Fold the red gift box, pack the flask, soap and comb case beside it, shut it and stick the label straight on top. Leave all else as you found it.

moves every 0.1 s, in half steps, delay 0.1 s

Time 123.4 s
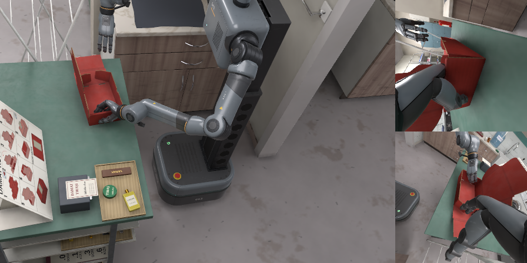C553 R474857627501598521500521402096t517487622i529604624m506606625r482606621e536801700 L476888534433572480528500404004t517466623i524446625m506446624r487448622e590821489

L502500501500508500500
L502500501500510500500
L502500501501512498500
L500500500500512500500
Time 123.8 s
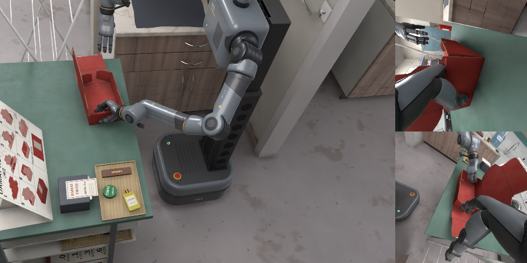C553 R474857627501598521500521402096t517487622i529604624m506606625r482607621e536801700 L476888534432572485522500402003t517466623i524446625m506446624r487448621e588817487

L501500498500510500500t502473488i498520491
L503500499
hold
L500500500500502500500
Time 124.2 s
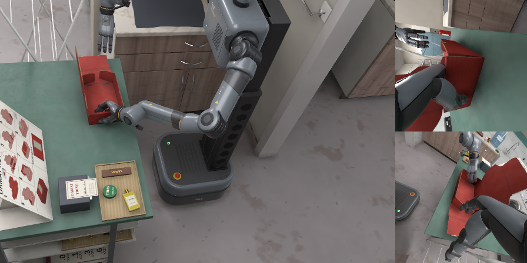C553 R474857627501598521500521402096t517487622i529604624m506606625r482607621e536801700 L476888534432572488516500401003t517466623i524446625m506446624r487448621e583809484

hold
hold
L504502489502504501500
L507502475502506501500
